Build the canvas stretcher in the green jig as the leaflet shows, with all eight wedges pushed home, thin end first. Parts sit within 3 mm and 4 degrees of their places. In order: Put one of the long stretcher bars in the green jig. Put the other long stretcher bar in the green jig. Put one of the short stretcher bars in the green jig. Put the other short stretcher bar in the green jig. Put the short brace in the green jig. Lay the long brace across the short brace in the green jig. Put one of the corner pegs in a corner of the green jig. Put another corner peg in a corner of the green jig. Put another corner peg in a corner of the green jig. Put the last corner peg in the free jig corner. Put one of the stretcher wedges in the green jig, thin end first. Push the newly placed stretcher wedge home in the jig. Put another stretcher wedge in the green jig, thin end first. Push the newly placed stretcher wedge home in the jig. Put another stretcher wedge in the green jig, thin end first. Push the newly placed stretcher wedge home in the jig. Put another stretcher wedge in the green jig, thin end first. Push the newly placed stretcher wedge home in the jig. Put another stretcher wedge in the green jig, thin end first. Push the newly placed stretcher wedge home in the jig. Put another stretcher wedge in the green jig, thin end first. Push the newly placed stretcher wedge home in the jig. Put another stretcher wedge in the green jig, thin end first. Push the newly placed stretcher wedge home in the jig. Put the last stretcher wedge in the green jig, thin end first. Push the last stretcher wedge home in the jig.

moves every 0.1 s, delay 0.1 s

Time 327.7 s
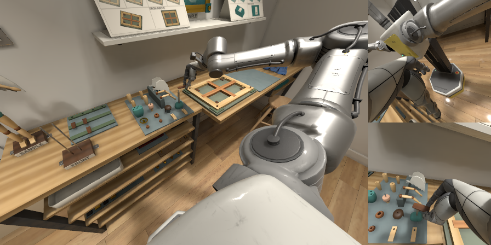C546 R506586401466593488468500595007t516533634i518563636m507549568r489546560e606526338 L391573221500600500401500511104t509510633i525388635m506387635r489387631e368547146 E462546

R562499520501489499500t501517495
R562499520501489498500t501517495
R562499520500489498500t501517495
R562499519500489498500t501517495
R558503518501488499500t501517495
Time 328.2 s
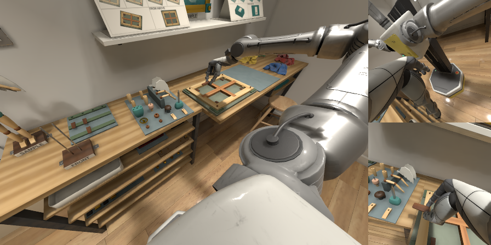C546 R538586412471594483450500587007t516533634i518563636m507549568r489546560e613520326 L391573221500600500401500511104t509510633i525388635m506387635r489387631e368547146 E462546

R547518514501487499500t501517495
R534535510501486498500t501517495
R517546506501487498500t501517495
R506549502501489498500t501517495
R500543499501493499500t501517495
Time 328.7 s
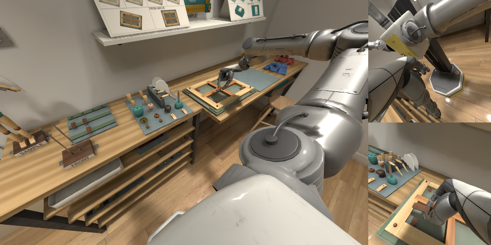C546 R557601418476595479432499573007t516533634i518563636m507549568r489546560e610524331 L391573221500600500401500511104t509510633i525388635m506387635r489387631e368547146 E462546

R499535498501496499500t501517495
R500525498t501517495
R500518498500499499500t500512497i501488496
R500508499t500507498i501492497
Rt500507498
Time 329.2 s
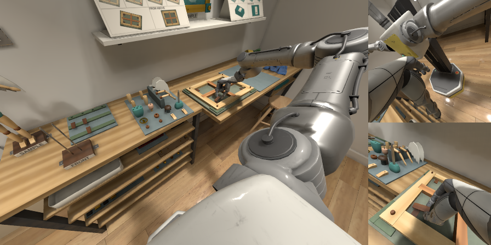C546 R557616417479595478428500569007t516533634i517563636m507549568r489546560e607530338 L391573221500600500401500512104t509510633i525388635m506387635r489387631e368547146 E462546

R500499499t500508498
Rt500509498
Rt500509498
R499499499t500509498m500499501
R498499498501501500500t500509498
R498499498501501499500t500509498
